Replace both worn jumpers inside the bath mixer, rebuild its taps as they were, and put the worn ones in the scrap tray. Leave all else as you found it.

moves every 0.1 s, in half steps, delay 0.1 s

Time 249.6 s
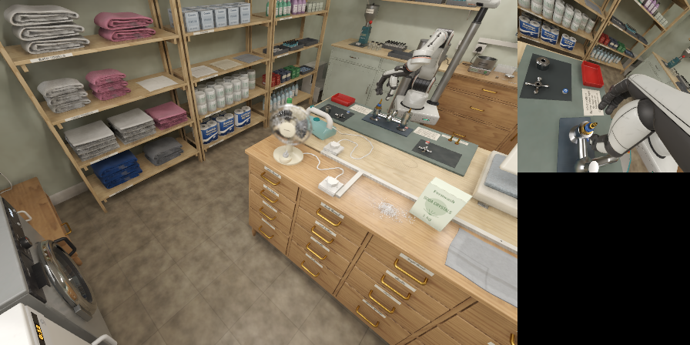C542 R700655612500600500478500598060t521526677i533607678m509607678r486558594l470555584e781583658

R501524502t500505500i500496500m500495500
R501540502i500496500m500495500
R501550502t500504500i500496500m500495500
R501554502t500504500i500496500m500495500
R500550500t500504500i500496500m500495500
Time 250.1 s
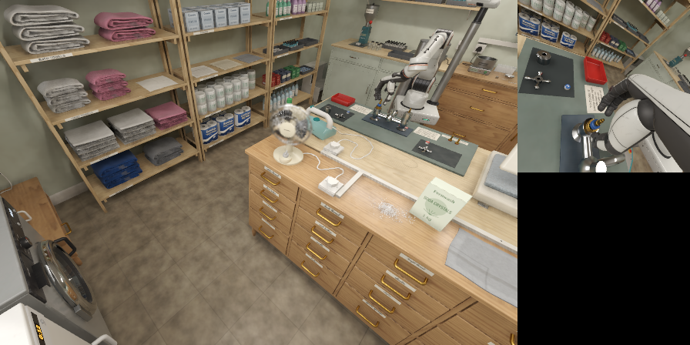C542 R700665612500600500478500598049t522531677i533601678m509600678r486558594l470555584e780583657

R501538502t500504500i500496500m500495500
R501524502t500504500i500496500m500495500
R501510502t500504500i500496500m500495500
Rt499504500i500496500m500495500
Rt499504500i500496500m500495500
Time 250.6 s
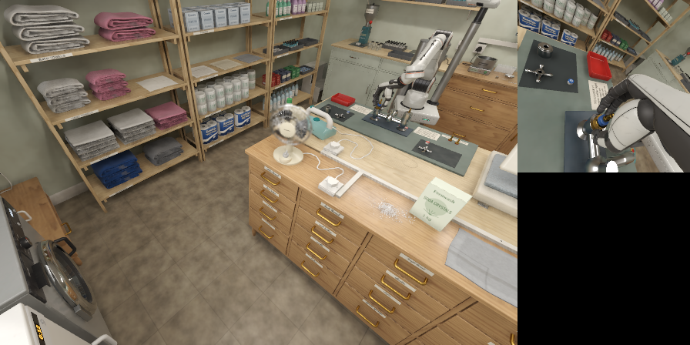C542 R699673612500600500478500597036t522537677i533595678m509593678r486558594l470555584e779584655

Rt500504500i500496500m500501500
Rt500505500i500496500
Rt500505500i500496500
Rt500500499i501500500m500499500
Rt501512497i499494499m500493498r500500498l500500499
Rt502525492i498488496m499487495r500500496l500500496
R503500501500496500500t504536487i497482494m499482493l501501496
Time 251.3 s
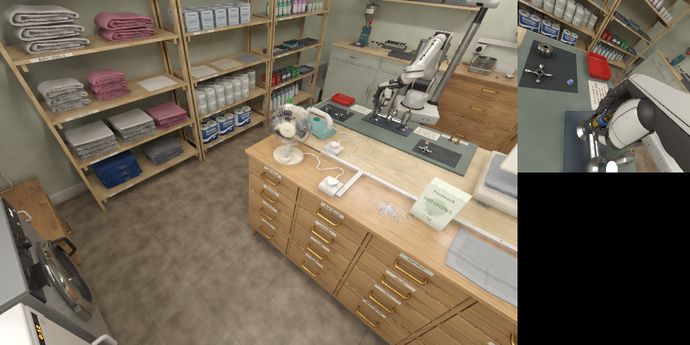C542 R699673612500600500478500598026t522543676i534590678m509591678r486557593l470555584e779584655

R503498503500490500500t503528490i498486495m499486494r500500496l501501496
R503498503498482501500t502527491m500486495r500500496l501501496
R502498504498474501500t502531489i498484495m500485494r499500496
R502498504500462500500t501535487i497482494m500483493r499501496l500501497
R502498504500448500500t500531489i498484495m500486494r500501496l500501497
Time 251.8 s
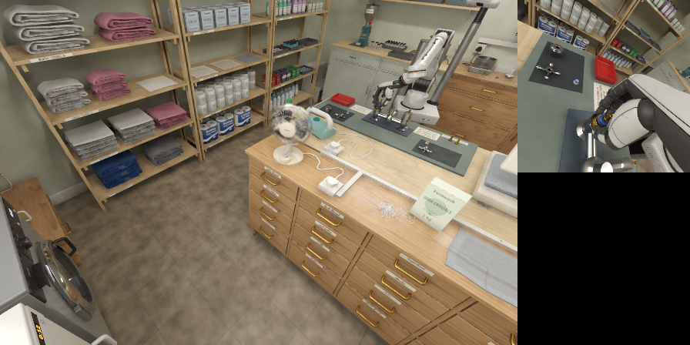C542 R700673612500600500462500593023t525544676i534589678m508589677r486557586l470557577e782582658

R501498502500432500500t498535487i497482494m500485494r500501496l500501497
R499496503499420503500t496539484i497480493m500485493r500501496l500501497
R499496503499410503500
R499498503499404503500t493538484m500486494r499502498l500501498
R501498502499408503500l500501499
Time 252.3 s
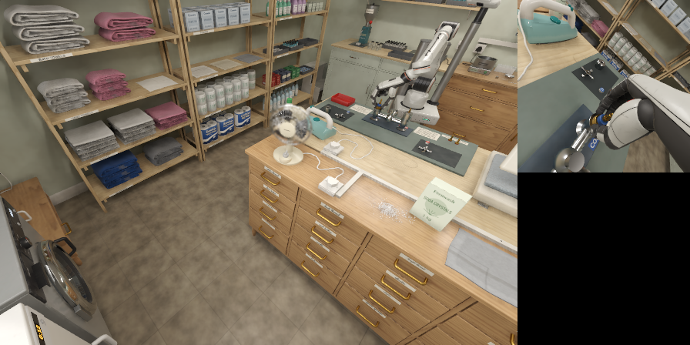C542 R700673612501600500411501545022t527545676i533589678m508588677r486559581l469558573e795575673

R502498504499416503500
R500498504498426501500m500483492r500502499
R500498504498438501500
R500498504498448501500
R498498505498456501500
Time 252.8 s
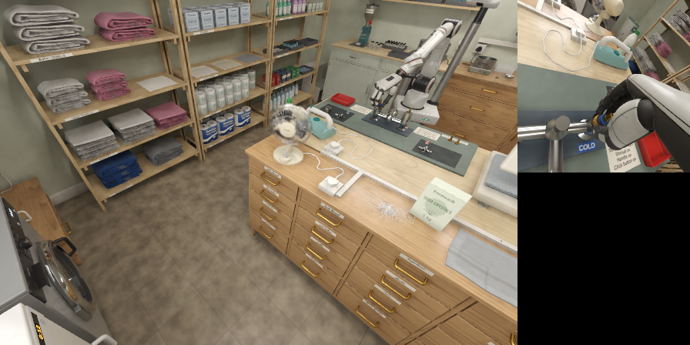C542 R700673612501600501403501474023t523546676i534589678m508590677r486561580l469559572e806573686

R498498505498460501500
R498498505497462499500
R497498503497466499500t498537485m500481492
R497498503499466498500
R497498503500464500500
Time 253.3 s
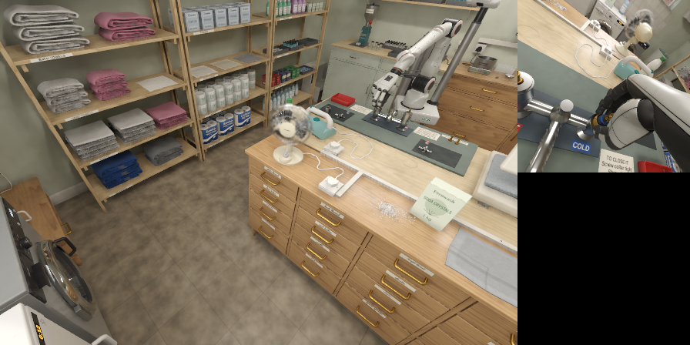C542 R700673612500600501419500441023t522546676i534589678m508591677r486561580l469559572e807573687

R497498503499462498500
R497498503499458498500
R497498503497452499500
R496498502497448499500
R496498502499442498500
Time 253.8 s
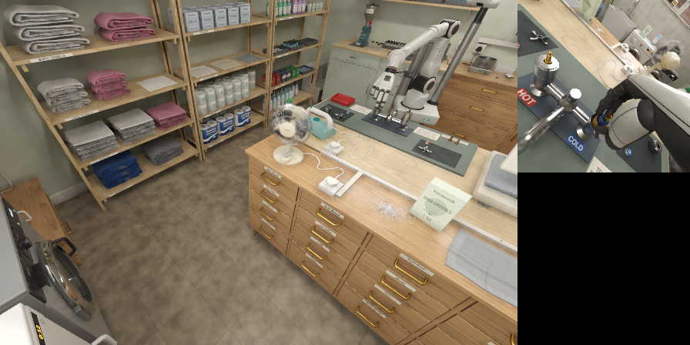C542 R700673613499600501450500413023t522546676i534589678m509591678r486561580l469559572e802573685

R496498502499436498500
R496498500499426498500
R496498500501416497500
R497498499500410496500
R497498497500408496500
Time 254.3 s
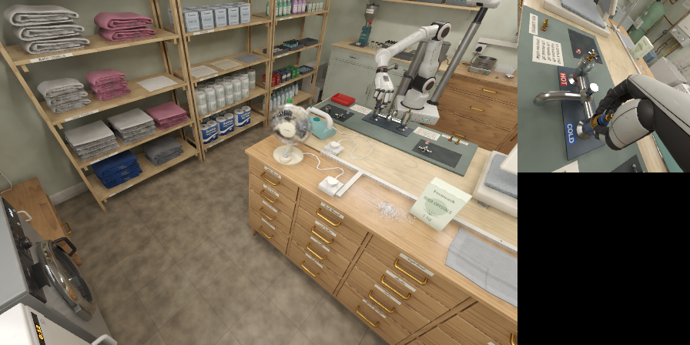C542 R700673613498600500517501401023t521545676i534588677m509591678r486561580l469559572e786576679

R497498497502406495500
R498498496503412497500
R498498494503426497500
R500498494502448495500
R500498496502474495500
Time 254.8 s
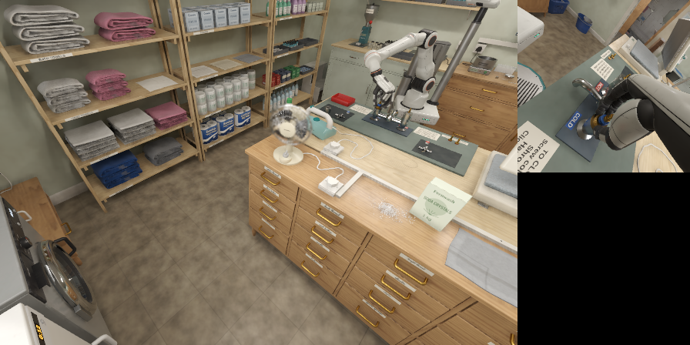C542 R699673613499600499582501443023t521545676i534588677m509591677r486561580l469559572e764587669

R502498495501494497500
hold
hold
R502498499500500500500
hold
R502498499
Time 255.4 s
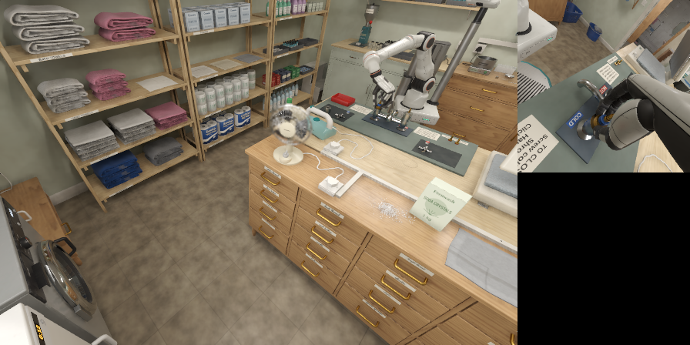C542 R699673613499600499586500449023t521545676i534588677m509591678r486561580l469559572e762589667

hold
R503498501500500500500
hold
hold
hold
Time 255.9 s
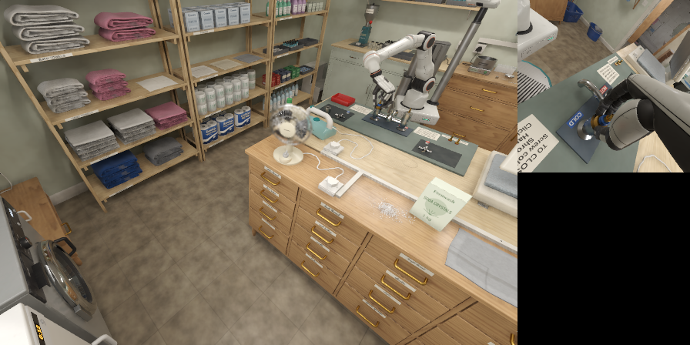C542 R699673613499600499586500449023t520545676i534588677m509591678r486561580l469559572e762589667

R503498501
hold
hold
Rt503537485
Rt503535487i497483494
R501498497t501517495i499492498m500490497
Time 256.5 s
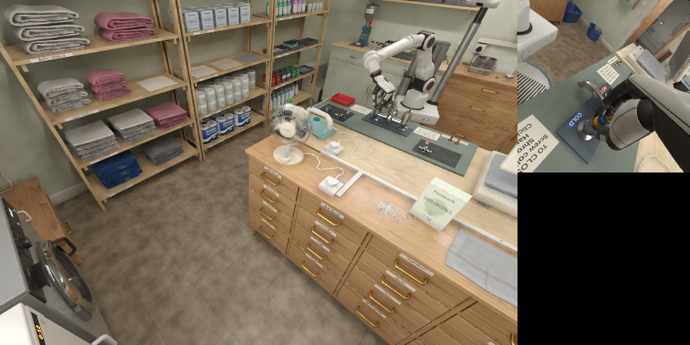C542 R699673614500600499586500449023t519545676i534587677m509592678r486561580l469559572e762589667

R501498493502504499500t499500500i500501500m500499500r501500500l499500500
R503498490502508499500t500499500m500501500
R501498493502510499500t499499500i499502500m500502500
R502500495500520500500t499500499i499502500m500503500r499500500l501500500
R503500497498532501500t499499499i500503500m500504500l501500500
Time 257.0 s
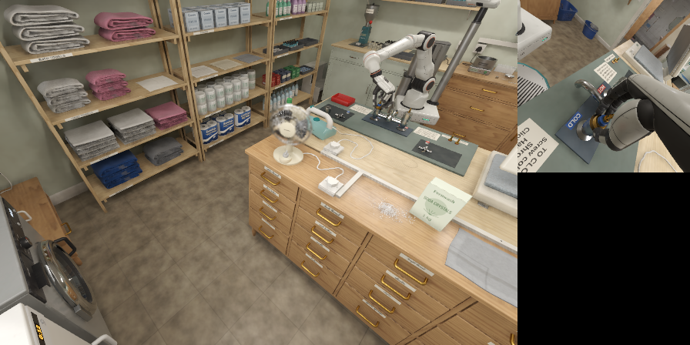C542 R699673612500600501582500443029t520541677i534590678m509593678r487561580l468559572e762589667

R503498501498552501500m500502500
R503496503498576501500t499500499i500501500m500499500
R504496505498588501500
R504496505499592503500m500499500
R503496503497588503500
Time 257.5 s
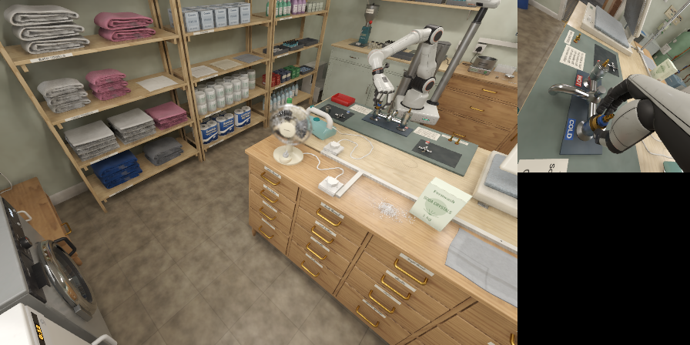C542 R699673612502600501533501406032t518539675i534592678m509594678r486561580l468559572e774581675

R504496500497586503500
R503496503497580503500t501499501r500499501l501499501
R503496501500572504500
R503496501500564504500r500499502l501499502
R503498501500556504500t502500500i500501500r500496504l501499504
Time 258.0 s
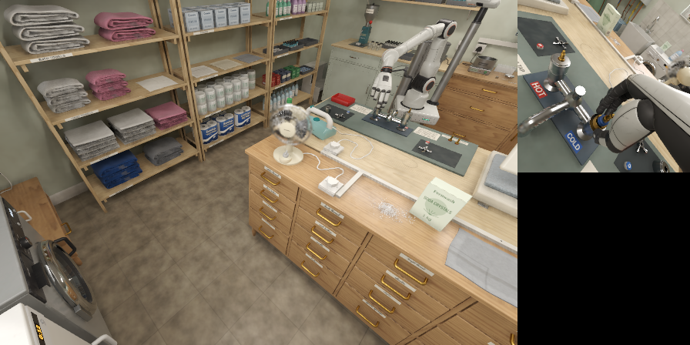C542 R700673612502600500459501409033t519539676i533592678m509594678r486560581l468558573e796574683

R503498501499548503500i500502500r500498509l501499504
R502498499501544502500t502500500l502497505
R502498499501540502500r500499505l501498507
R502498499501536502500r500500503
R503498501501534502500r500500503l500501504
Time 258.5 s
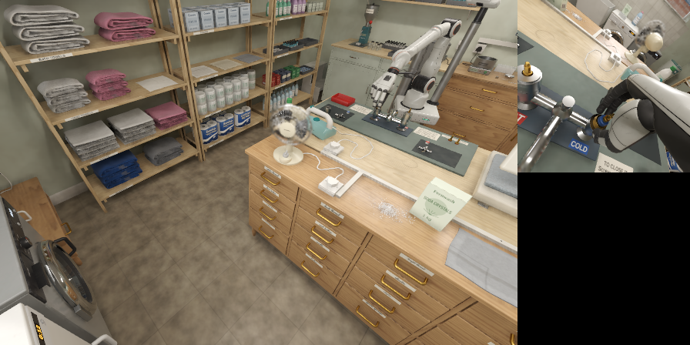C542 R700673612502600499424501435034t521539676i534594678m509594678r486557590l470555581e805573686

R502498499501534502500r500500503l500500502
R500498500501534502500
R500500500503536501500
R500500500503540501500r500500501
R500500500503544501500
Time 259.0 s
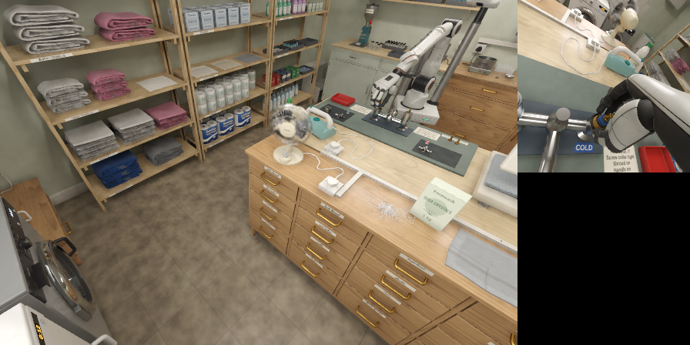C542 R700673612501600499407500464034t521539676i534594678m509594678r486557593l469555584e807573687

R500498500500550500500
R500498500500560500500
R500498500503572501500
R499500498504584498500
R499500498502592499500
